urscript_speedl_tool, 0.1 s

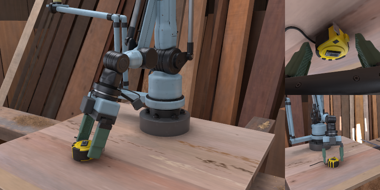R -133 280 586, -33 93 -19, 49 0 -87, 81. Camera 368, 0 25 97, 100 1 0

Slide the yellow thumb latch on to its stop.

speedl(in_tool([-0.002, 0.005, -0.029, 0.00, 0.00, 0.00]), a=5)
rq_move(0)
